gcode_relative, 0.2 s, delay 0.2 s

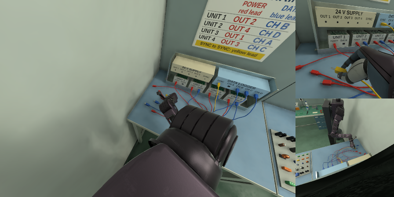R 298 -448 948, 55 -25 -79, -29 -95 10, 2, tips 13 29 104, 13 51 105, 6 38 55, -8 35 49, -18 34 44. Base. Head -45 55. Camera 100 -53 1526, 41 -40 -82, -71 -71 0

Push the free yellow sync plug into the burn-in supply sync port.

G91 G1 X-13.3 Y-29.6 Z11.8 A0.3 B-0.1 C-8.1 S0.0
